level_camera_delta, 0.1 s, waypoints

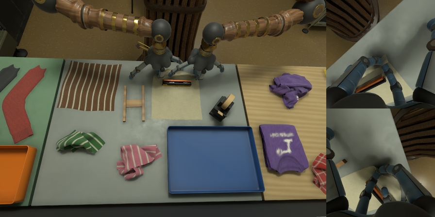R 25 783 520, 0 100 0, 95 0 31, 195, tips 0 -141 158, 7 0 175, 0 140 160, -12 0 178. L 230 783 521, 0 100 0, 99 0 13, 195, tips 0 142 158, 6 0 175, 0 -140 160, -13 0 178. Base. Camera 800, 6 93 37, 100 -7 0

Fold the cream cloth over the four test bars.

R500498500500498500500t500501500i496500498m500500500r499500500 L500500500501499500500t500500500i497500498m500500500r505500500 B500499500
